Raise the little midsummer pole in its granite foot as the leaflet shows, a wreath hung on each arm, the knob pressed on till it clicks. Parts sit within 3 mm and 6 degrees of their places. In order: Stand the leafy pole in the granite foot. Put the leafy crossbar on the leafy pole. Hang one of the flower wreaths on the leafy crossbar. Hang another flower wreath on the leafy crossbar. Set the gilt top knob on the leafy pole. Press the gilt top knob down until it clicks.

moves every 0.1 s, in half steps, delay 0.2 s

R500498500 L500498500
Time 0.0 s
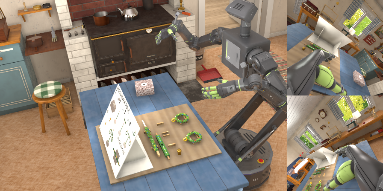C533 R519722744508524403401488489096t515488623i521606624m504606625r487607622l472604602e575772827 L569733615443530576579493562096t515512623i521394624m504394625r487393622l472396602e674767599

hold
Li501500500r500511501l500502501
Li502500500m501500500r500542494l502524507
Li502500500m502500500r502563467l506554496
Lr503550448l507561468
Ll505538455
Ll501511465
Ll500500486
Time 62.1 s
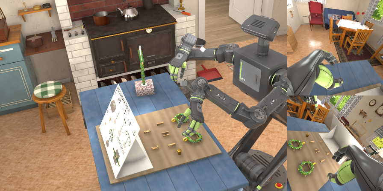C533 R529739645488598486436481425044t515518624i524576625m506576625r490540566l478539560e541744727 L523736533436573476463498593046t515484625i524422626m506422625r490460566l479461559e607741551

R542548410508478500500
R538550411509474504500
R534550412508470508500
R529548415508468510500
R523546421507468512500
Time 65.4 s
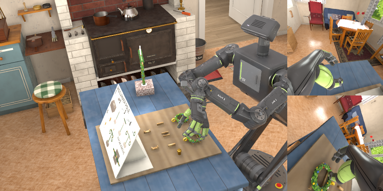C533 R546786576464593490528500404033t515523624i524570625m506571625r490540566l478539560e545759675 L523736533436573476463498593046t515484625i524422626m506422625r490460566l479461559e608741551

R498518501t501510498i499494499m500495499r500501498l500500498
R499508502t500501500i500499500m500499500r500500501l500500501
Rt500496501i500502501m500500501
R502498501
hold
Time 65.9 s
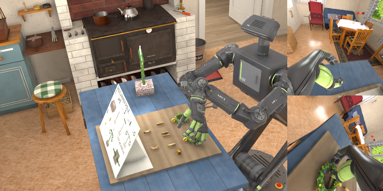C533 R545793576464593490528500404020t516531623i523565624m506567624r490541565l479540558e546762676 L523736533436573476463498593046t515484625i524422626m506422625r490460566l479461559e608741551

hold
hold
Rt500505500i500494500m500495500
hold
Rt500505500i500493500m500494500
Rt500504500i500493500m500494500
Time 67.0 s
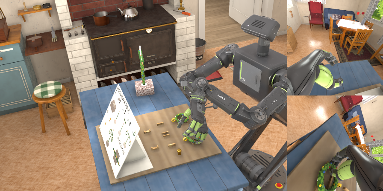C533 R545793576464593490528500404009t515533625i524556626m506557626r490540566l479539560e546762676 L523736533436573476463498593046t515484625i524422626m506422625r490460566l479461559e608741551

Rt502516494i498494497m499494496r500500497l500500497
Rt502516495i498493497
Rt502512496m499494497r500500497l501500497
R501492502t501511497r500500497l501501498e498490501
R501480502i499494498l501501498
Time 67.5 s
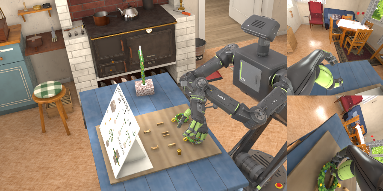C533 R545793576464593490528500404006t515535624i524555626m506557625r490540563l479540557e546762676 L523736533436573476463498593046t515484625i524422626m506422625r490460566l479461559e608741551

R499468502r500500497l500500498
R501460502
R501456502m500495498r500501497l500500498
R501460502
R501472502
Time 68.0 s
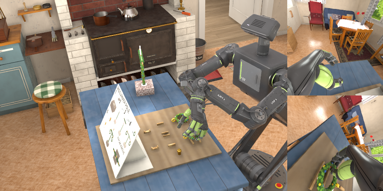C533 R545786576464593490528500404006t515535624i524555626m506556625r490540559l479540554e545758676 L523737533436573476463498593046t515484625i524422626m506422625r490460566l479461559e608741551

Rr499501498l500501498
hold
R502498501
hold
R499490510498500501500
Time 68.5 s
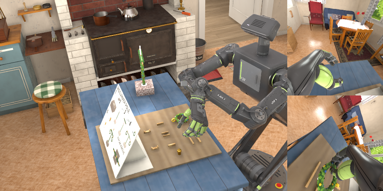C533 R545781576464593490528500404006t515535624i524555626m506557625r490542556l478541551e544755675 L523736533436573476463498593046t515484625i524422626m506422625r490460566l479461559e608741551

R495478528492498506500
R490462545486496513500
R486450562481494518500
R482440574476492521500
R481436580475490522500t501512496i498493497m500494497r500501499l500501500
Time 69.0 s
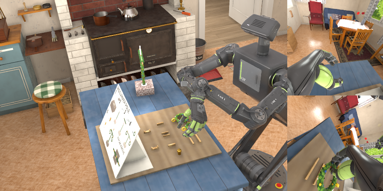C533 R543776582458589482530495405006t515535624i524555626m506557625r490542556l478541551e542755681 L523737533436573476463498593046t515484625i524422626m506422625r490460566l479461559e608741551

R477438581476492527500t502513495m500493497
R471444579478494529500t502515495i498492497
R466450574482496530500t502516494m500492496
R459456570484498531500t500512496i499495498
R455462567485500533500i499494498
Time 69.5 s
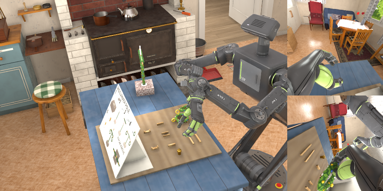C533 R535759602441570461539483410000t516542622i523551624m506552623r490543556l478542551e540755708 L523736533436573476463498593046t515484625i524422626m506422625r490460566l479461559e608741551

R453464566485500533500t499496503i501499501m500500503r500498510l501497509
R454466564487502534500t499498503
R454468564487502534500t499500502
R454468564486502536500t500503500r500500503
R452468564486502536500t500507497i499496498m500496498r500499500l500500499
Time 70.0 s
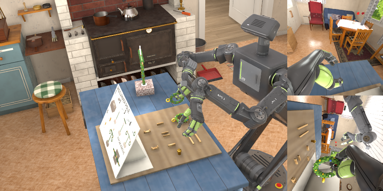C533 R522749620423543453545484412000t515540625i524551625m506551625r490540565l479539559e545753732 L523736533436573476463498593046t515484625i524422626m506422625r490460566l479461559e608741551

R452470564487504534500t501513495i498493498m499493497r500500497l501500497
R453474566487506534500t501517493i497492497m499492496
R458482565491510535500r500500497l501501497
R464492565493514533500r500500497
R469502564496518532500l500500498
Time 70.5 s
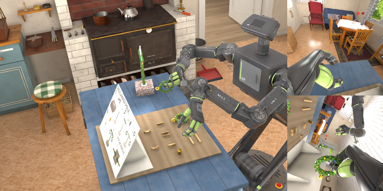C533 R509740638413511453546488412000t515543624i524549625m506549625r490540563l479539557e556750751 L523736533436573476463498593046t515484625i524422626m506422625r490460566l479461559e608741551

R473512563498520531500r500500497l500500498
R475516562501524529500l500500498
R478520560501526529500r500501497l500501498
R480522561501528527500l500501498
R478522560501528527500r500501498l500501498
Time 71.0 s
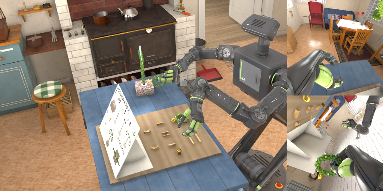C533 R500741655407483468533498406000t515543624i523550625m506549625r490540559l479540554e568759759 L523736533436573476463498593046t515484625i524422626m506422625r490460566l479461559e608741551

R474520559501528527500r500501498
R467522562501528527500r500501499l500501499
R456520559500524525500r500501499
R441516551501518521500r499502499
R441508536501512513500
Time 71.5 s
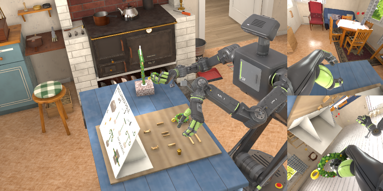C533 R492746672409460490509504401000t515543624i523550625m506549625r490542556l478542551e583781756 L523736533436573476463498593046t515484625i524422626m506422625r490460566l479461559e608741551

R449502520
R469498508499502502500
R489498501
hold
R504496499
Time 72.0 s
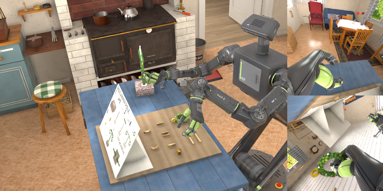C533 R479748680412452496502505400000t515543624i523550625m506549625r489543556l478542551e582788748 L523736533436573476463498593046t515484625i524422626m506422625r490460566l479461559e608741551

hold
R504496493501500498500
R510490478500498492500
R517482459502498484500
R525476438503496474500
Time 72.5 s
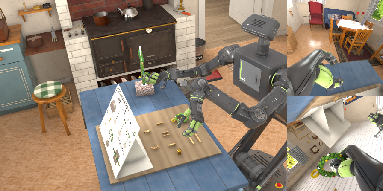C533 R480748679411454496502505400000t515543624i523550625m506549625r489543556l478542551e581788748 L523736533436573476463498593046t515484625i524422626m506422625r490460566l479461559e608741551

R530474425504496468500
R534472420505496466500
R532472417505496464500
R532472417504494462500
R532474417504494462500e433468441
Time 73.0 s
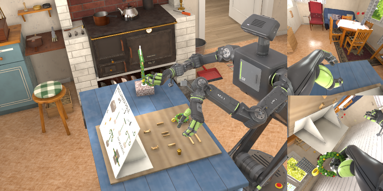C533 R486743661403478493506507400000t515543624i523550625m506549625r489543556l478542551e568770752 L523736533436573476463498593046t515484625i524422626m506422625r490460566l479461559e608741551

R533474416505494464500
R535476414505494464500
R538482417503494464500t502514495
R543492422505494464500
R550502428505494464500t501510496i499494498m499495498
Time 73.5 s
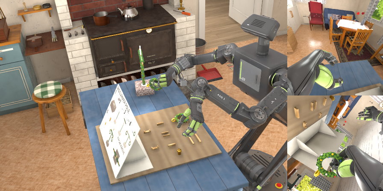C533 R494739638401513489512508401000t515543624i523550625m506549625r489543556l478542551e550761736 L523736533436573476463498593046t515484625i524422626m506422625r490460566l479461559e608741551

R553512431503496464500t500505498i499497499m500498499
R558524437503496464500r500500501
R561534442505496466500r500499501l501499501
R562540444504496468500
R564542447502496468500
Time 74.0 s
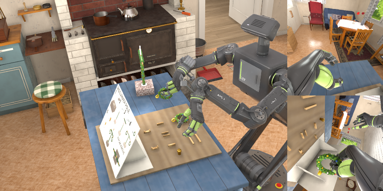C533 R508744620412545486519507402000t515542624i523550626m506549625r490543556l478542551e541758714 L523736533436573476463498593046t515484625i524422626m506422625r490460566l479461559e608741551

R563544448503496466500
R563546448505496466500
R561546448505496466500
R561544448502496468500
R558542451502496469500
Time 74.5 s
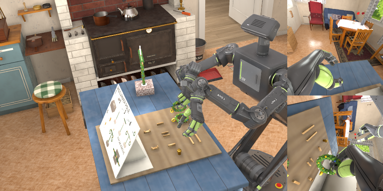C533 R525758605430570485524504403000t515542624i523550626m507549625r490542557l478541552e541761697 L523736533436573476463498593046t515484625i524422626m506422625r490460566l479461559e608741551

R552536458503496472500
R540528467504498478500t501507497
R526520478502498486500i499496498m499497498l500501499
R515510491r500501499
R506500500t501508497
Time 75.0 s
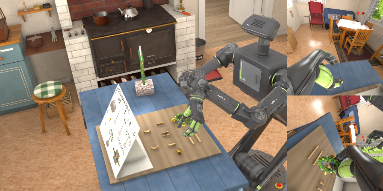C533 R538768594450586487527501404000t515542624i523550626m507549625r490542557l478541552e545766685 L523736533436573476463498593046t515484625i524422626m506422625r490460566l479461559e608741551

Rt501508498
Ri499495498m500497498
R500500500t501509497m500496498
R498514499
R499528498499500502500
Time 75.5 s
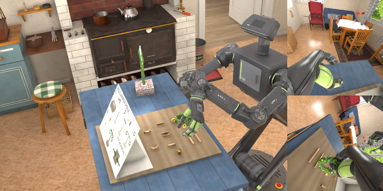C533 R540769593452586486528500404000t515543624i524550625m506549624r490543556l478542551e546766684 L523736533436573476463498593046t515484625i524422626m506422625r490460566l479461559e608741551

R499536496499502504500t501509497
R502540494498502506500
R503542488498500506500t501510496i498494498
R505538483m500495498
R508526471
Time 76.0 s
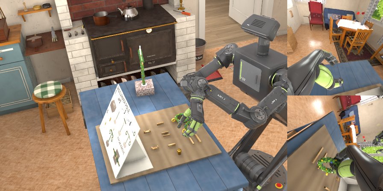C533 R539778591449585486527500404000t515543624i524550625m506549625r490543556l478542551e547771685 L523736533436573476463498593046t515484625i524422626m506422625r490460566l479461559e608741551

R512518464t501510496
R514518462t501511496m499495497
R514522464
R511526468t501513495i498493497m499494497
R509526473t501515494i498492496m499493496
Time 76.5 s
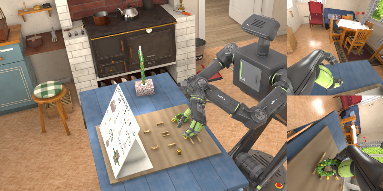C533 R541786583448584486527501404000t516543624i524550625m507549625r490543556l478542551e551774680 L523736533436573476463498593046t515484625i524422626m506422625r490460566l479461559e608741551

R508522479
R508516486t501513495i498493497m499494497
Rt501504498i499501500m500502499r500499502l501499502
R502500501t500489501i500512501m500514501r500497506l501497504
Rt499481501i500518500m500520501r500498507l500499505
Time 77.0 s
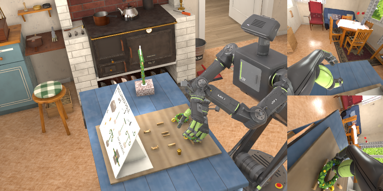C533 R543792576448584486527500404000t516544623i524550625m506549624r490543556l478542551e554776675 L523736533436573476463498593046t515484625i524422626m506422625r490460566l479461559e608741551

Rt499481501l500499504
Ri500509500r500500502
Rt500496500r500500502l500500502
Rr500500502
R501498502499500502500r500500502l500500502
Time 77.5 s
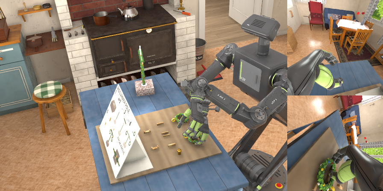C533 R543792576448584486527500404029t515525624i524568625m506569625r490541563l478540557e554776675 L523736533436573476463498593046t515484625i524422626m506422625r490460566l479461559e608741551

Rr500500502l501500501
hold
Rl501499501
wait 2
R506498500t500501500i500499500m500499500
R511498497t501506499i499497499m500497499r500500498l500500499
R516500496501498498500t500503500i500498500m500497500r500500499l500501500
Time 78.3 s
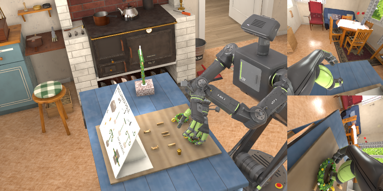C533 R543792576448584485527500404030t515524624i524569626m506570626r490540566l479539560e554776675 L523736533436573476463498593046t515484625i524422626m506422625r490460566l479461559e608741551

R515500498t500503500i500498500m500498500
Rt500498500i500501500m500501500r500500501l500500501
Rt500499500i500499500m500499500
Ri500500501
Rt500504500i500496500m500495500
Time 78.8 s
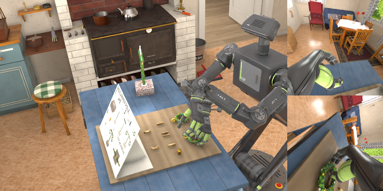C533 R546792575449584485528501404024t515528624i524566625m506567625r490540566l479540560e555776674 L523736533436573476463498593046t515484625i524422626m506422625r490460566l479461559e608741551

Ri500494500m500495500
Ri500493499m500495500
Rt500503500i500494500m500495500
Rt500503500i500495500m500495500
Rt500503500i500495500m500495500
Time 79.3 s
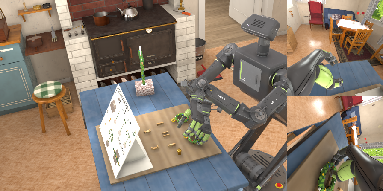C533 R546792575449585485528500404016t515531624i524561625m506562625r490540566l478539560e555776674 L523736533436573476463498593046t515484625i524422626m506422625r490460566l479461559e608741551

Rt500501500i500494500m500495500
Ri500498500m500499500
Rt500506498i499498498m500499498r500500499l500500499
Rt501511497i498497498m500497498r500500497l501500497
Rt501511497i499496498m500496498
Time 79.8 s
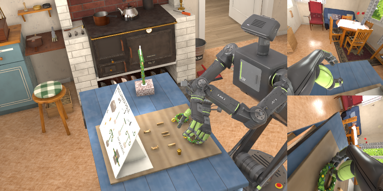C533 R546792575449584485528500404010t515531625i524555626m506556626r490540566l478539560e555776674 L523736533436573476463498593046t515484625i524422626m506422625r490460566l479461559e608741551

R502498501r500500497l501501497
Ri499494498r500500497l501500497
Rl501500498
Rr500500497l500500498
R501492502
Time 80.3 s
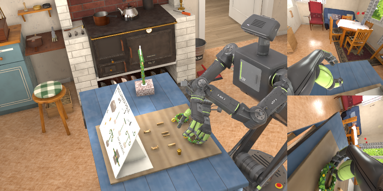C533 R546792575449584485528500404008t515534624i524556625m506557625r490540562l479539556e555776674 L523736533436573476463498593046t515484625i524422626m506422625r490460566l479461559e608741551

R501482502i499495498r500501497l500500498
R501468502
R501458502r500501498l500501498
R501456502
R501460502
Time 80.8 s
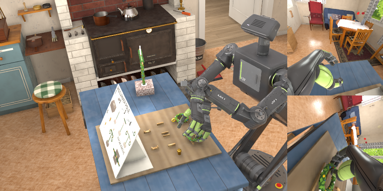C533 R546788575449585485528500404008t515533624i524556625m506557625r490541558l479540553e554775673 L523736533436573476463498593046t515484625i524422626m506422625r490460566l479461559e608741551

R501472502r500501499l500501499
hold
R501496502
Rr499501499
hold
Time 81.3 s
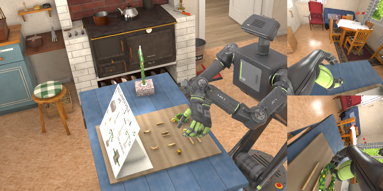C533 R546781575449584485528500404008t515533624i524556625m506557625r490542556l478541551e552771671 L523736533436573476463498593046t515484625i524422626m506422625r490460566l479461559e608741551

R495494511497498503500
R485490525494498509500
R472484542490496516500
R460478558484492521500
R451474570483492526500
R447474577482492528500
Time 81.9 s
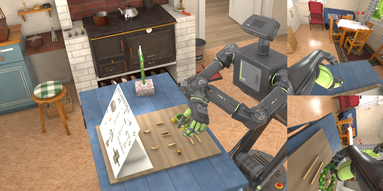C533 R541779581442579479531497405008t515533624i524556625m506557625r490543556l478541551e551772677 L523737533436573476463498593046t515484625i524422626m506422625r490460566l479461559e608741551

R444472578480490530500
R444474578480490530500
R446474579482492530500
R447474583484494531500
R451476591488498530500
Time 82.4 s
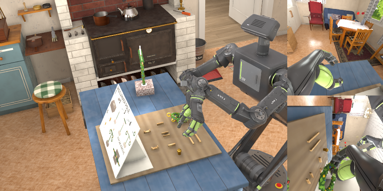C533 R526771600427556461541490409008t515533624i524556625m506557625r490543556l478541551e548774705 L523736533436573476463498593046t515484625i524422626m506422625r490460566l479461559e608741551

R458480595494502530500
R466484597498508531500
R471488600500512531500t502509498m499495498
R473490601501512529500
R473488601501512527500
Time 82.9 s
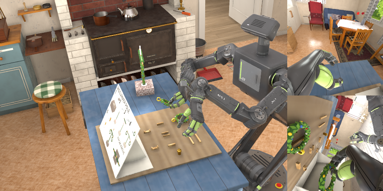C533 R514765625414530459542495409008t515533624i524556625m506556625r490543556l478541551e554769735 L523736533436573476463498593046t515484625i524422626m506422625r490460566l479461559e608741551

R475488601501514527500
R475490601503514528500
R475490595503514528500
R477490585502512525500e557478552
R479492581502512523500e556490540
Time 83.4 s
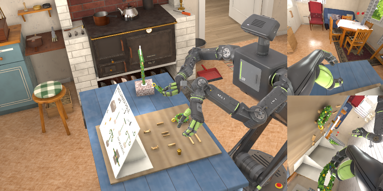C533 R506761653405507469531506405007t516533624i524556625m506555625r490543556l478541551e568760759 L523736533436573476463498593046t515484625i524422626m506422625r490460566l479461559e608741551

R479492579500512523500t501510497m500498499e558510530
R479492581500512523500e565530521
R479492588502512523500
R476490599504512526500
R476492605506510524500
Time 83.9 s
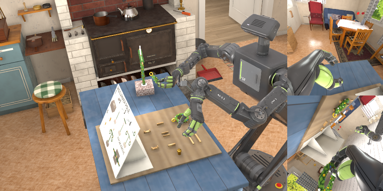C533 R500758674404486477521513403007t516534624i524556625m506556625r490543556l478541551e584759769 L523736533436573476463498593046t515484625i524422626m506422625r490460566l479461559e608741551

R476492605508508523500
R479492604513504522500
R481492605515500521500
R480492606516496519500t500509497
R480492606516496519500
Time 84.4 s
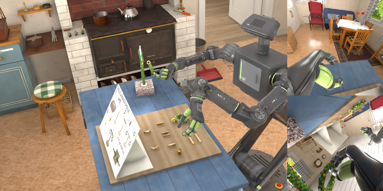C533 R494756702408467480512525404007t516534624i524556625m506556625r490543556l478541551e600767771 L523736533436573476463498593046t515484625i524422626m506422625r490460566l479461559e608741551

R481492605516496519500
R481492603516496519500
R479492602516496519500
R477490602518496519500
R465490584516498519500e449476499
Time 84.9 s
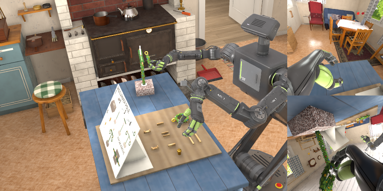C533 R488754730416456470511541409007t515534624i524556625m506556625r490543556l478541551e603768771 L523736533436573476463498593046t515484625i524422626m506422625r490460566l479461559e608741551

R446492546513498514500
R439492511508498510500
R451492489
R472496482502502501500
R491496487
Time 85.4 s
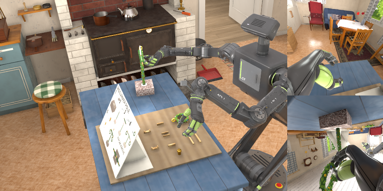C533 R476752744423448462507552415007t515534624i524556625m506556625r490543556l478541551e588762770 L523736533436573476463498593046t515484625i524422626m506422625r490460566l479461559e608741551

R501496496
hold
hold
hold
hold
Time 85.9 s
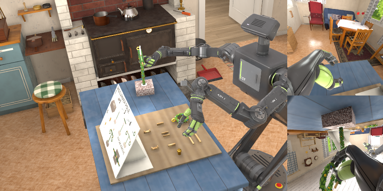C533 R473752743423449463507552415007t515534624i524556625m506556625r490543556l478541551e584761769 L523736533436573476463498593046t515484625i524422626m506422625r490460566l479461559e608741551

R503496495
hold
R505498495
hold
hold
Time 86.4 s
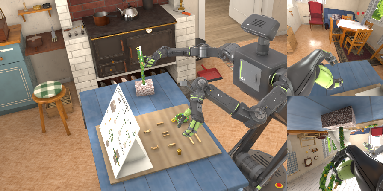C533 R473752742423449463507552415007t515534624i524556625m506556625r490543556l478541551e584761769 L523736533436573476463498593046t515484625i524422626m506422625r490460566l479461559e608741551

R506492493504492509500
R507490489506486518500
R504490491505490514500
hold
hold
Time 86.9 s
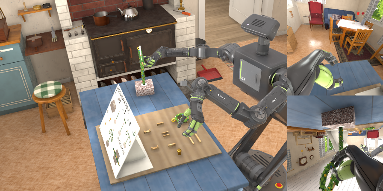C533 R474751740429444457508555417007t515534624i524556625m506556625r490543556l478541551e582761767 L523736533436573476463498593046t515484625i524422626m506422625r490460566l479461559e608741551

hold
hold
hold
R503498495
R505496489
R506496487
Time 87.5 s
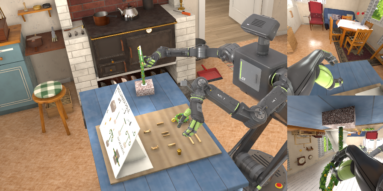C533 R474751740430444456508555417007t515534624i524556625m506556625r490543556l478541551e581761767 L523736533436573476463498593046t515484625i524422626m506422625r490460566l479461559e608741551

R505498489t499509497
R505498489
R505496489
R505496489
R505496489
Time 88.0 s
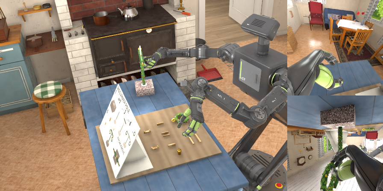C533 R474751737430444456508555417007t514534624i524556625m506556625r490543556l478541551e582762767 L523736533436573476463498593046t515484625i524422626m506422625r490460566l479461559e608741551

R505496489
R504496491
R504500493t502508498
R503504497
R502506499
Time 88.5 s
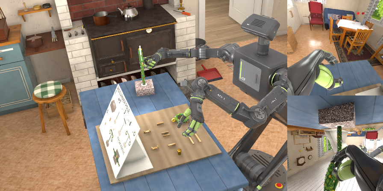C533 R475751735430444456508555417006t513535623i524556625m506556625r490543556l478541551e583763767 L523736533436573476463498593046t515484625i524422626m506422625r490460566l479461559e608741551

R502504499
R504502499
R504498499
hold
hold
